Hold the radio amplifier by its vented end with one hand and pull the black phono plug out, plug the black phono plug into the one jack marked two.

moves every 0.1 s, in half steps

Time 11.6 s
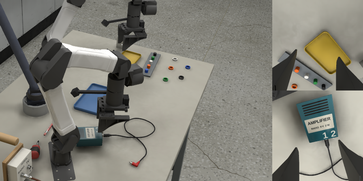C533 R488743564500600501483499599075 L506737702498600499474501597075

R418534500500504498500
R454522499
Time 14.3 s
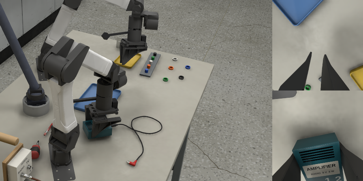C533 R483758576500600496457504590070 L508739663500598478471521593023

R534506562510482495500 L504510389484498505500
R525506548510488495510 L504514389482498507500
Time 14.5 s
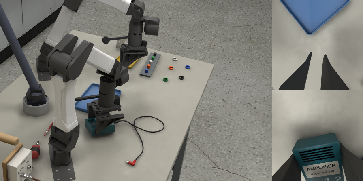C533 R485758580500600496452503588070 L508740653498596473470525592023

R519506537 L504516389483498509500
R514506529510498493500 L504516387483498509500
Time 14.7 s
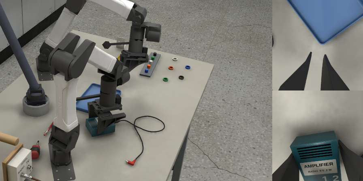C533 R486759581501600497451503587075 L509741643495595468468529590023

R510500521513500487500 L504518387485498509500
R505498520519500481500 L506520387485498511500
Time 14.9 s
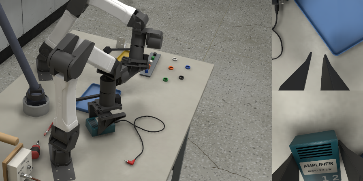C533 R486759582505600499451503587075 L509743632493593463467533588023

R501496518526500468500 L506522387485500513500
R499494514531500458500 L504522391485500513500
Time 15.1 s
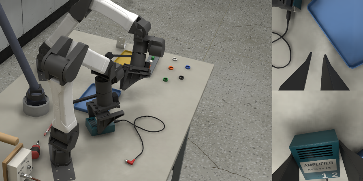C533 R486758583516599506452502588075 L510745622489590458465536587023

R497494510533500454500 L501520396487500515500
R497494508531500456500 L499520404489500517500
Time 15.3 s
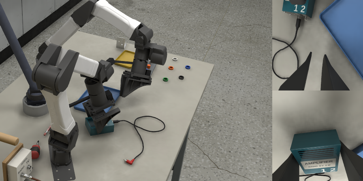C533 R486758583531594516452501588075 L510746612485588455463537585023

R496496504526500464500 L500518412491500515500
R496498502518500473500 L496518420491500515500
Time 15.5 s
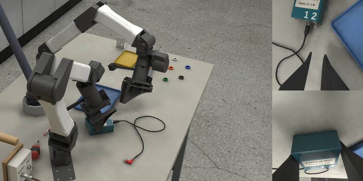C533 R486757583542588523452500588075 L510748605481586452462538584023

R496498502511500485500 L498514436493502513500
R498500502 L499512452
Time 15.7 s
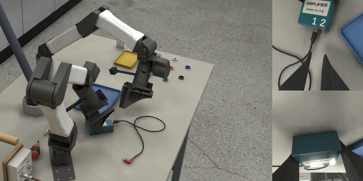C533 R486757583545585525452500588075 L510749599478584451461539583023

L498506472498500506500
hold
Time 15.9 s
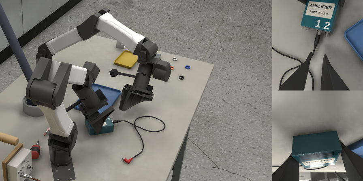C533 R486757583545585525452500588075 L510749597477584450460539583023

hold
hold
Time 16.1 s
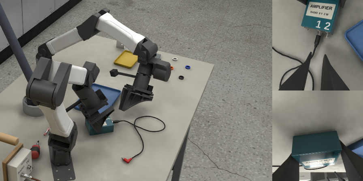C533 R486757583545585525452500588075 L510749597477584450460539583023

hold
hold
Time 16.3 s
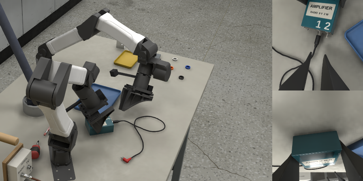C533 R486757583545585525452500588075 L510749597477584450460539583023

hold
hold
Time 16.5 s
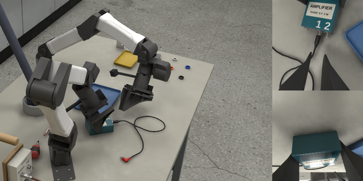C533 R486757583545585525452500588075 L510749597477584450460539583023

hold
hold
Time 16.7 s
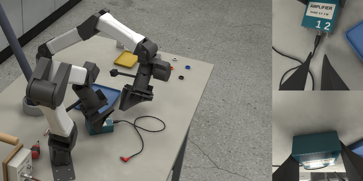C533 R486757583545585525452500588075 L510749597477584450460539583023

hold
hold
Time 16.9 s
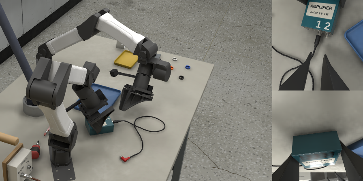C533 R486757583545585525452500588075 L510749597477584450460539583023

hold
hold
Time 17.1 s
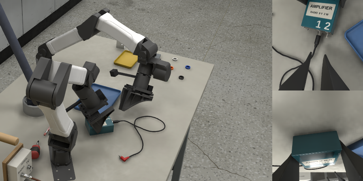C533 R486757583545585525452500588075 L510749597477584450460539583023

hold
hold
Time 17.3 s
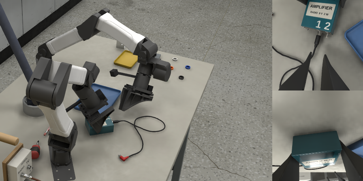C533 R486757583545585525452500588075 L510749597477584450460539583023

hold
hold
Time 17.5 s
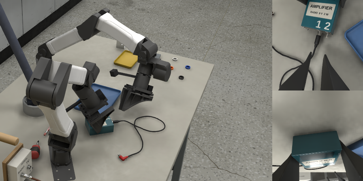C533 R486757583545585525452500588075 L510749597477584450460539583023

hold
hold
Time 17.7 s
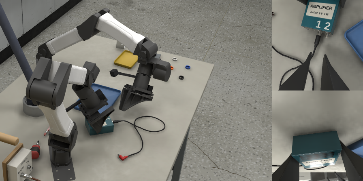C533 R486757583545585525452500588075 L510749597477584450460539583023

hold
hold
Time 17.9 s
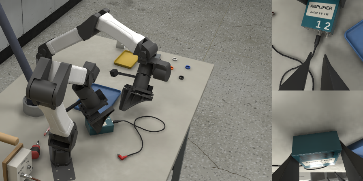C533 R486757583545585525452500588075 L510749597477584450460539583023

hold
hold
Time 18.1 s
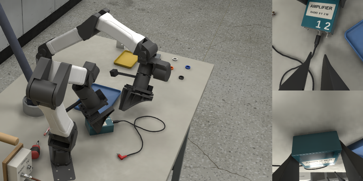C533 R486757583545585525452500588075 L510749597477584450460539583023

hold
hold
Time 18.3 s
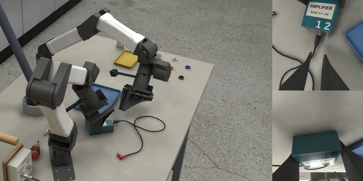C533 R486757583545585525452500588075 L510749597477584450460539583023

hold
hold
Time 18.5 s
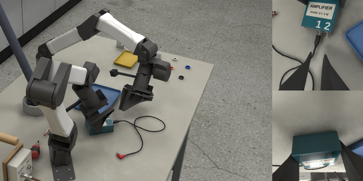C533 R486757583545585525452500588075 L510749597477584450460539583023

hold
hold
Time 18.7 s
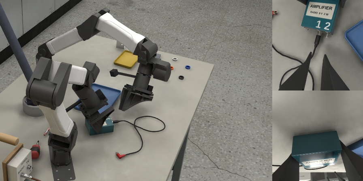C533 R486757583545585525452500588075 L510749597477584450460539583023

hold
hold
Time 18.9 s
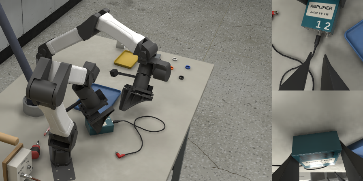C533 R486757583545585525452500588075 L510749597477584450460539583023

hold
hold
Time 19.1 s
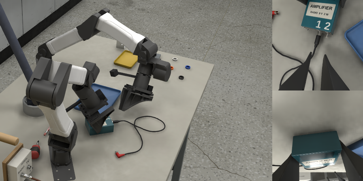C533 R486757583545585525452500588075 L510749597477584450460539583023

hold
hold
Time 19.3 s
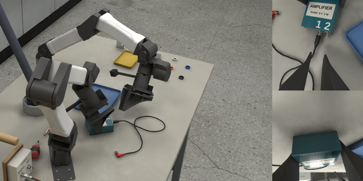C533 R486757583545585525452500588075 L510749597477584450460539583023

hold
hold
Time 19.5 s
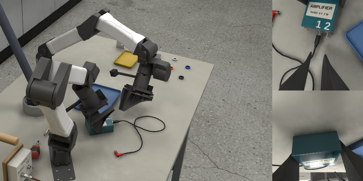C533 R486757583545585525452500588075 L510749597477584450460539583023

hold
hold
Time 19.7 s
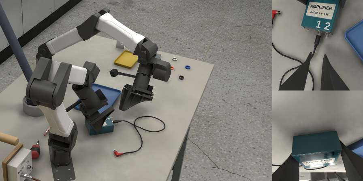C533 R486757583545585525452500588075 L510749597477584450460539583023

hold
hold
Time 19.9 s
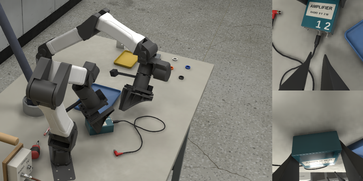C533 R486757583545585525452500588075 L510749597477584450460539583023

hold
hold
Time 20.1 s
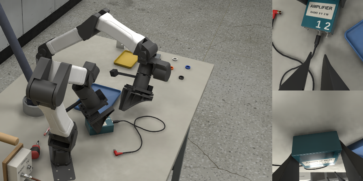C533 R486757583545585525452500588075 L510749597477584450460539583023

hold
hold
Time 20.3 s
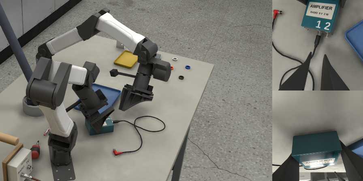C533 R486757583545585525452500588075 L510749597477584450460539583023

hold
hold
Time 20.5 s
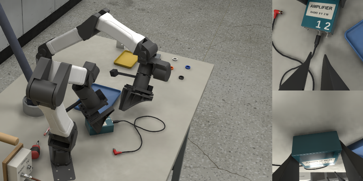C533 R486757583545585525452500588075 L510749597477584450460539583023

hold
hold
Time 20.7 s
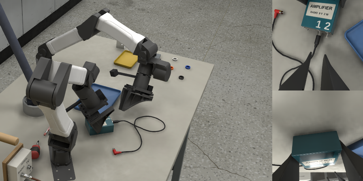C533 R486757583545585525452500588075 L510749597477584450460539583023

hold
hold
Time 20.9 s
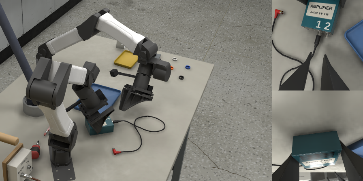C533 R486757583545585525452500588075 L510749597477584450460539583023

hold
hold
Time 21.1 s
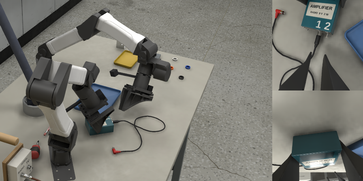C533 R486757583545585525452500588075 L510749597477584450460539583023

hold
hold
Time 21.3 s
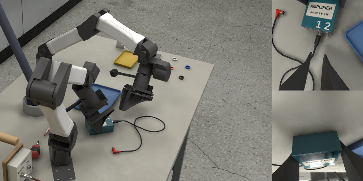C533 R486757583545585525452500588075 L510749597477584450460539583023

hold
hold
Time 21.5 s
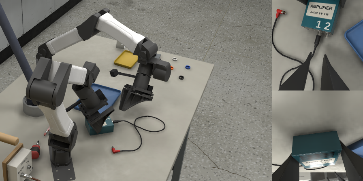C533 R486757583545585525452500588075 L510749597477584450460539583023

hold
hold
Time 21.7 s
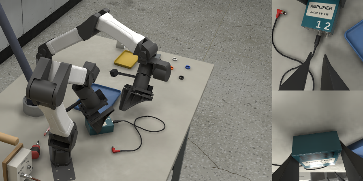C533 R486757583545585525452500588075 L510749597477584450460539583023

hold
hold
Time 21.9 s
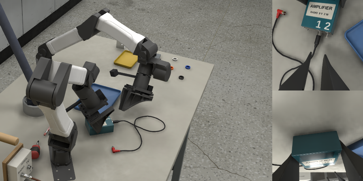C533 R486757583545585525452500588075 L510749597477584450460539583023

hold
hold
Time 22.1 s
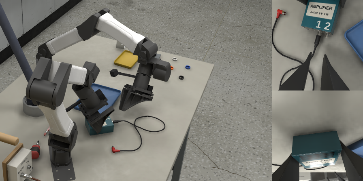C533 R486757583545585525452500588075 L510749597477584450460539583023

hold
hold
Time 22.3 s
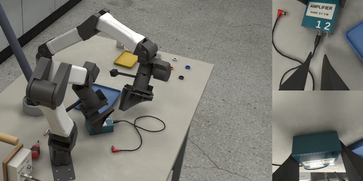C533 R486757583545585525452500588075 L510749597477584450460539583023

hold
hold
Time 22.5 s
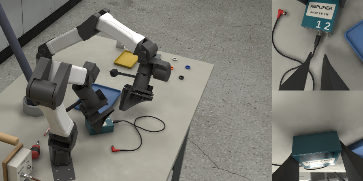C533 R486757583545585525452500588075 L510749597477584450460539583023

hold
hold
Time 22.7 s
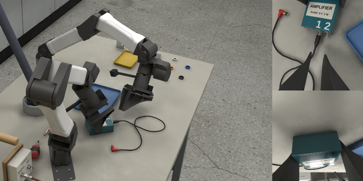C533 R486757583545585525452500588075 L510749597477584450460539583023

hold
hold
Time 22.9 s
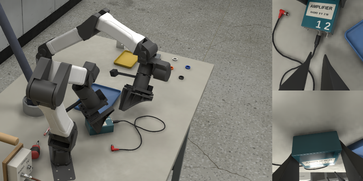C533 R486757583545585525452500588075 L510749597477584450460539583023

hold
hold
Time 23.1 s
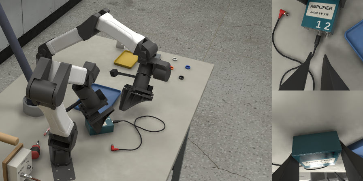C533 R486757583545585525452500588075 L510749597477584450460539583023

hold
hold
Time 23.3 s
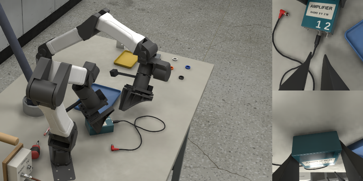C533 R486757583545585525452500588075 L510749597477584450460539583023

R498500500500506500500 L489516489498510500500
R496500498500512500500 L478530477498520500500
